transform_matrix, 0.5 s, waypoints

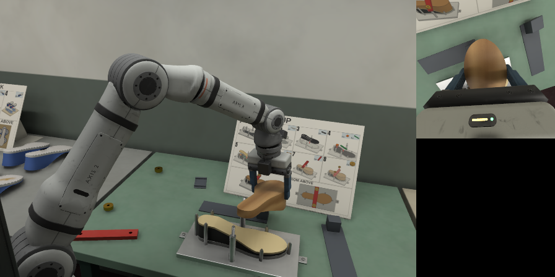R 377 -508 127, 3 -13 -99, -50 -86 10, 87. Base. Camera -472 -333 631, 93 1 -38, 2 -100 2
matrix: 0.867 -0.498 0.027 0.377 -0.491 -0.862 -0.126 -0.508 0.086 0.096 -0.992 0.127; gripper: 0.087
base: 0.000 0.000 0.000

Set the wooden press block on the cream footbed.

matrix: 0.210 -0.977 -0.027 0.303 -0.963 -0.202 -0.180 -0.495 0.171 0.063 -0.983 0.124; gripper: 0.077
